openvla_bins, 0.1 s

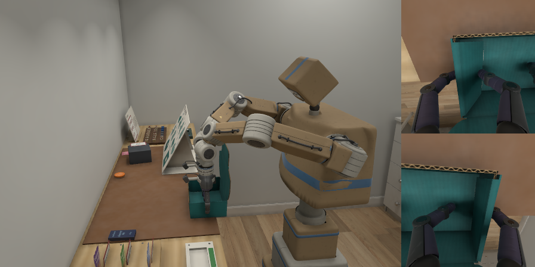R 11 247 1422, 2 93 37, -9 -37 92, 49, tips 0 -33 145, 0 33 147. L 23 284 1248, 3 94 34, -6 -33 94, 36, tips 0 27 145, 0 -25 145. Base. Camera 693, -3 -95 -30

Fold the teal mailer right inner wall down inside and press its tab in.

128 128 128 128 128 128 117 128 128 128 128 128 128 128 130 127 128 128 128 52 128 127 128 128 128 128 128 128 128
